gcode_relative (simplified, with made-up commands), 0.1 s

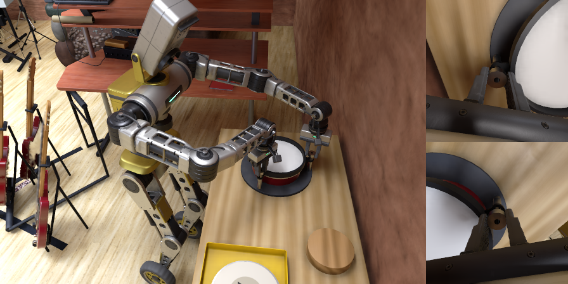R 446 26 110, 0 0 -100, -41 -91 0, 27. L 602 196 109, 0 0 -100, -100 1 0, 28. Base. Camera 691 -867 1060, -34 67 -66, 91 42 -3

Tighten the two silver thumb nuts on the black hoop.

T1 G91 G1 X0.0 Y0.0 Z0.0 A0.0 B0.0 C0.0 S42.9
T2 G91 G1 X0.0 Y0.0 Z0.0 A0.0 B0.0 C0.0 S37.6
